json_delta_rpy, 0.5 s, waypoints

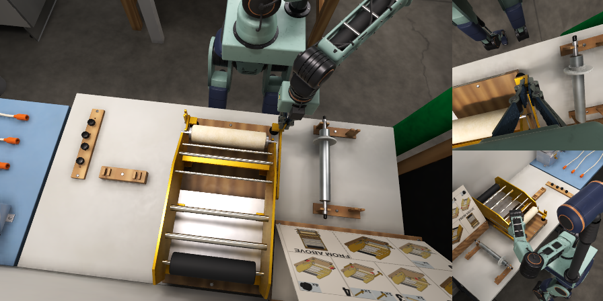R 327 117 114, 0 0 -100, 2 100 0, 5. Base. Camera 699 -42 871, -33 -2 -94, -10 100 1

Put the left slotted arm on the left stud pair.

{"arm": {"position": {"x": 3.2, "y": -3.2, "z": -8.3}, "rotation": {"roll": -0.1, "pitch": -0.7, "yaw": 0.0}, "grip": 0.00}, "base": {"forward": 0.1, "left": 0.0, "turn_left": 0.0}}
